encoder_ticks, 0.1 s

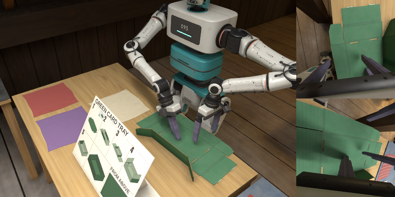R joints 66 -6 -96 74 -107 51 -100, 376 233 16, -1 50 -87, -4 87 50, 0. L joints 86 83 -120 140 -123 67 157, 273 309 34, 10 0 -99, 99 4 10, 128. Torso joints 394. Base. Camera 1053 871 920, -50 -64 -59, -79 62 0
2804,1974,954,2895,827,2632,909,0,3031,2995,678,3643,646,2809,3830,128,394,0,0,2048

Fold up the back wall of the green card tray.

2791,1965,946,2874,831,2629,896,0,3031,2996,678,3640,649,2807,3825,128,393,0,0,2048
